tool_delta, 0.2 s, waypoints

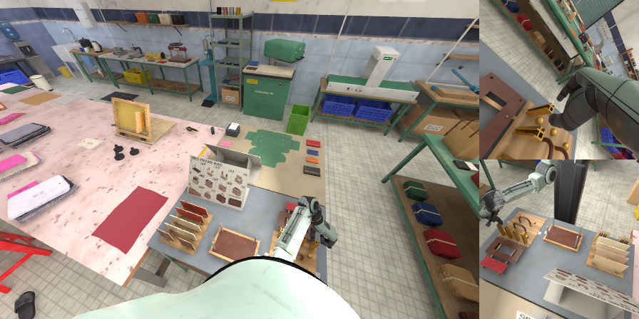R 406 873 272, -9 97 -25, 94 0 -33, 22, tips 19 28 149, 20 85 151, 8 52 90, -13 49 80. Base. Head 23 46. Camera 1009, 0 72 70, 100 0 0

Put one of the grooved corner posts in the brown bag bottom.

R506500523500500500489t500508500i501491500m500500500r499499500 B500500501 E497500
